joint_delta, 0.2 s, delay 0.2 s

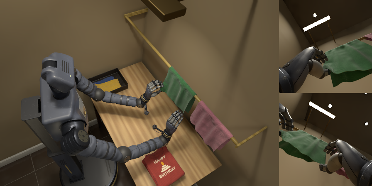R joints 37 8 -28 40 16 81 10, 677 -134 1150, 82 38 44, -42 -13 90, 47, tips 15 16 124, 22 77 125, 4 77 126, -12 78 122, -28 80 110. L joints 25 2 -31 68 24 65 -27, 634 56 1197, 90 -7 43, 43 1 -90, 28, tips 15 -25 125, 21 -68 126, 4 -67 125, -12 -67 122, -28 -69 109. Torso joints 835. Base. Camera 199 -668 2248, 21 55 -81, 95 -30 4

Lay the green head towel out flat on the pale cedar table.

R500500500501500499500500t500500500i500499500m500500500r500500500l500499500 L500497499487498514502485t500492500i500509500m499509500r500507500l500508500 B500500500
